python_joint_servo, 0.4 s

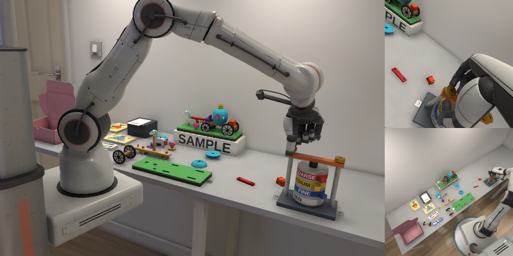R joints 53 27 89 27 65 -107, 543 -416 175, 4 0 -100, 97 22 4, 20, tips 24 39 155, 23 98 157, 9 62 105, -14 57 93, -31 56 84. Torso joints 462. Base. Camera -429 -768 532, 75 59 -28, 63 -78 5
arm.servo_j([0.933, 0.466, 1.546, 0.465, 1.140, -1.871])
arm.gripper.move(0.020)
arm.move_thumb(0.024, 0.039, 0.155)
arm.move_index(0.023, 0.098, 0.157)
arm.move_middle(0.009, 0.062, 0.105)
arm.move_ring(-0.014, 0.057, 0.093)
arm.move_little(-0.031, 0.056, 0.084)
torso.move(0.462)
base.move(0.000, 0.000, 0.000)

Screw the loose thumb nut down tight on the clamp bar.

arm.servo_j([0.919, 0.548, 1.419, 0.433, 1.167, -1.831])
arm.gripper.move(0.017)
arm.move_thumb(0.024, 0.040, 0.155)
arm.move_index(0.025, 0.091, 0.155)
arm.move_ring(-0.014, 0.057, 0.094)
